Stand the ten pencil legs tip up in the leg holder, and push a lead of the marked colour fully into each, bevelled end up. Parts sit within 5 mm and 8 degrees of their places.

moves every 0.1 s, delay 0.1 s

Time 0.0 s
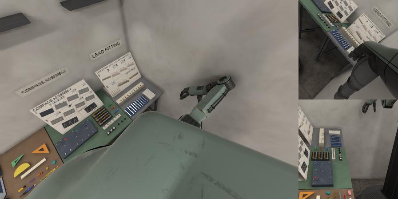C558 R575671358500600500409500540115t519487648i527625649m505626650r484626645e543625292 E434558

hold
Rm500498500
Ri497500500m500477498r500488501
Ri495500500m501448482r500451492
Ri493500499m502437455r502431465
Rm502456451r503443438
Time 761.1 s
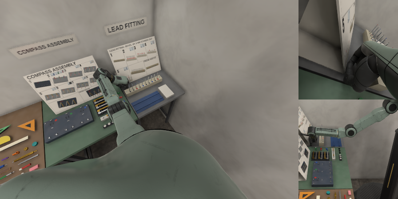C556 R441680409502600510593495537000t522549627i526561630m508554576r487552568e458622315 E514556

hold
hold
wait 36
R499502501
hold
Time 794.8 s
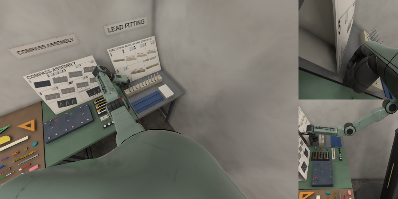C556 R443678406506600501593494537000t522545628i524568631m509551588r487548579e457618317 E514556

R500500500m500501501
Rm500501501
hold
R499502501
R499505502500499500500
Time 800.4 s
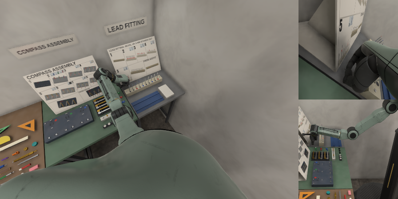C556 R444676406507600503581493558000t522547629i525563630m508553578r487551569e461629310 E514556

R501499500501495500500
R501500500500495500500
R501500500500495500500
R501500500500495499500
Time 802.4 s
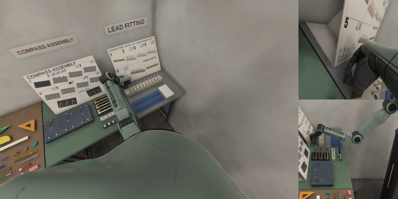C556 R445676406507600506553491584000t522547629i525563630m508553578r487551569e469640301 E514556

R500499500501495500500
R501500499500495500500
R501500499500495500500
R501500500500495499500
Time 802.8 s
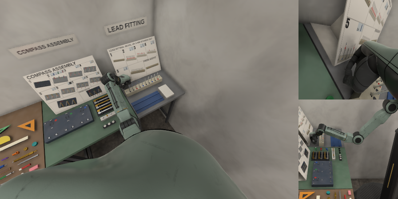C556 R445676406507599507546490588000t522547629i525563630m508553578r487551569e471642299 E514556

R501500500500495499500
R501500500500495499500
R500499500500496498500
R500500500500497496500
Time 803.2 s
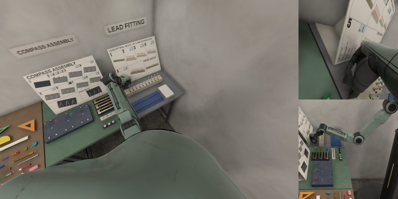C556 R446676406508599508539490591000t522547629i525563630m508553578r487551569e472643298 E514556

R500500500500497496500
R500500500500498496500
R501499500500498495500
R501499500500498495500
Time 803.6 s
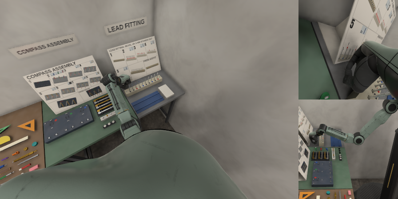C556 R446676406513599508535488593000t522547629i525563630m508553578r487551569e472643298 E514556

R500500500500498496500
R500500500500497496500
R500500500500497495500
R500500500500498495500
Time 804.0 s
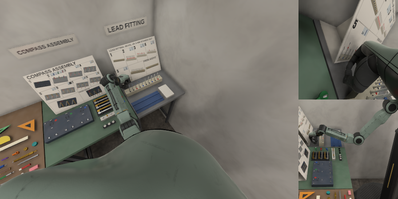C556 R447676406520598509530485594000t522547629i525563630m508553578r487551569e471642298 E514556

R500500500500498496500
R500500500500498496500
R500500500500497495500
R500499500500497495500
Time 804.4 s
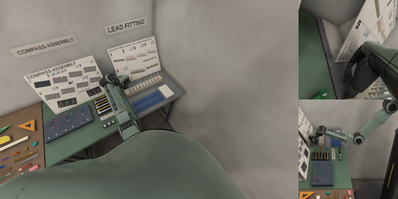C556 R447676406526596509526484595000t522547629i525563630m508553578r487551569e470642298 E514556

R500499500500498496500
R500500500500498496500
R501500500500498495500
R501500500500498495500
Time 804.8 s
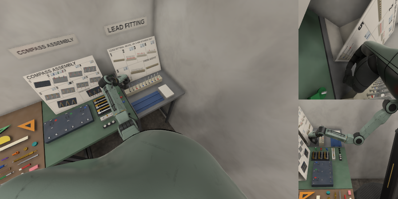C556 R447675406533594511521482596000t522547629i525563630m508553578r487551569e469642297 E514556

R500500500500498496500
R500499500500498498500
hold
hold
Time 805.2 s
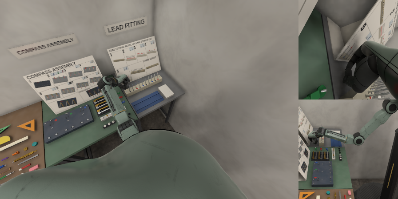C556 R447675406538592512517481597000t522547629i525563630m508553578r487551569e469642297 E514556

hold
hold
R500500500500499498500
R500500500500498496500
R500500500500498495500
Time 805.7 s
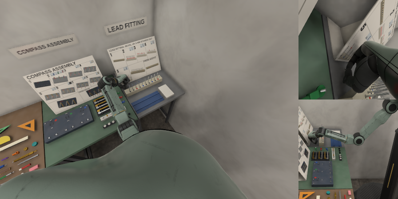C556 R448675406539592512516481597000t522547629i525563630m508553578r487551569e469642297 E514556

R500500500500498495500
R500500500500498496500
R500500500500497496500
R500500500500497495500
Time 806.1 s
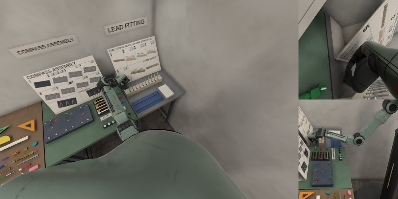C556 R448675407544589513512480597000t522547629i525563630m508553578r487551569e468642297 E514556

R500500499500498495500
R500500499500498496500
R501500500500498496500
R501500500499498495500
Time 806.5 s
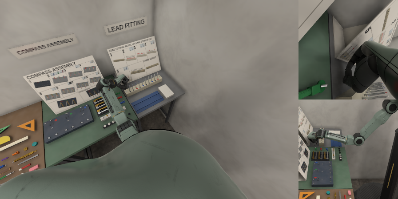C556 R448675406550585515506479598000t522547629i525563630m508553578r487551569e468642296 E514556

R500500500499497495500
R500500500500497496500
R501500500500498496500
R501500500500498496500
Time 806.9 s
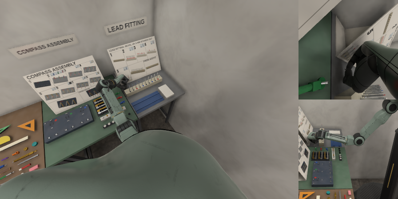C556 R449675407555582516501480598000t522547629i525563630m508553578r487551569e467642296 E514556

R500500500500498495500
R500500500500498495500
R500500500500497496500
R500500499500497496500
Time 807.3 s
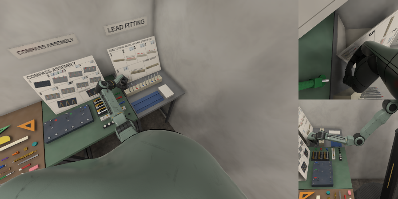C556 R449675407560578518497480598000t522547629i525563630m508553578r487551569e467642295 E514556

R500500499500498495500
R500500500500498495500
R500500500500497496500
R501500500500498497500
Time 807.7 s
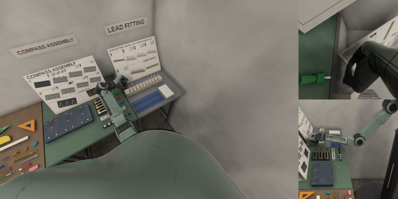C556 R449674407565573520492481598000t522547629i525563630m508553578r487551569e466643295 E514556

R501500500500499497500
R500500500500499498500
hold
hold
